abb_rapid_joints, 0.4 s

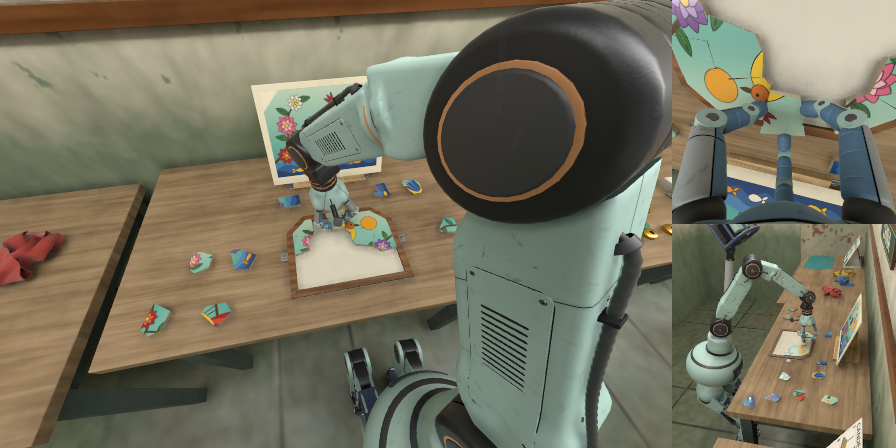R joints -23 16 104 -19 53 -31, 430 130 44, 4 -19 -98, 42 90 -15, 41, tips 0 -29 146, 24 15 145, -24 14 145. Torso joints 172. Base. Head -10 55. Camera 50 197 561, 57 -10 -82, -17 -98 0
MoveAbsJ [-22.5,16.4,103.7,-19.0,53.1,-31.3], vmax, fine, tool0;
g_MoveTo 40.7;
Set_thumb [0.0,-29.1,145.5];
Set_index [24.2,14.7,145.4];
Set_middle [-23.8,14.2,145.1];
Set_torso [171.6];
Set_base [0.0,0.0,0.0];
Set_head [-10.1,54.9];

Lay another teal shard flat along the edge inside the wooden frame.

MoveAbsJ [-22.4,16.4,104.0,-19.2,52.6,-31.6], vmax, fine, tool0;
g_MoveTo 25.7;
Set_thumb [0.0,-8.7,136.6];
Set_index [-2.7,-1.1,130.3];
Set_middle [1.3,-0.5,131.5];
Set_base [0.0,0.1,0.0];
Set_head [-10.0,55.0];
